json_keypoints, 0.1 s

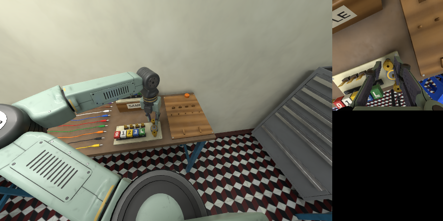R 613 15 49, 0 0 -100, -36 -93 0, 32. Base. Head -7 47. Camera 235 -9 516, 68 -8 -73, -12 -99 0
{"arm": {"points": [613.1, 15.1, 168.5, 622.3, 39.6, 48.6, 603.8, -8.8, 48.4]}, "base": [0.0, 0.0, 0.000], "head": [-0.119, 0.819]}

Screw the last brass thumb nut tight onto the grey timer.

{"arm": {"points": [612.2, 15.3, 168.5, 608.2, 41.2, 48.6, 615.9, -10.1, 48.4]}, "base": [0.0, -0.1, 0.000], "head": [-0.119, 0.817]}
